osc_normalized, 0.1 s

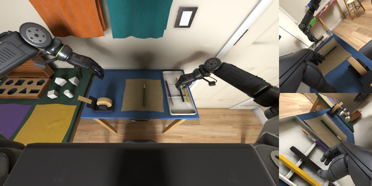R 469 -270 840, 0 0 -100, -1 100 0, 18, tips 12 24 105, 20 55 105, 5 55 105, -8 34 55, -18 33 50. L 420 230 1002, 0 0 -100, 0 100 0, 81, tips 13 10 103, 18 -89 104, 3 -90 105, -11 -90 102, -24 -88 86. Base. Head 0 58. Camera 122 0 1337, 53 0 -85, 0 -100 0

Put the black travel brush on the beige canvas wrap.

[0.000, -0.001, -0.021, 0.000, 0.000, 0.000, 0.54, 0.000, 0.000, 0.000, 0.000, 0.000, 0.000, 0.000, 0.000, 0.000, 0.000, 0.000, 0.000, 0.000, 0.000, 0.000, 0.000, 0.000, 0.000, 0.000, 0.000, 0.000, -1.00, 0.000, 0.000, 0.000, 0.000, 0.000, 0.000, 0.000, 0.000, 0.000, 0.000, 0.000, 0.000, 0.000, 0.000, 0.000, 0.000, 0.000, 0.000, 0.000, 0.000]
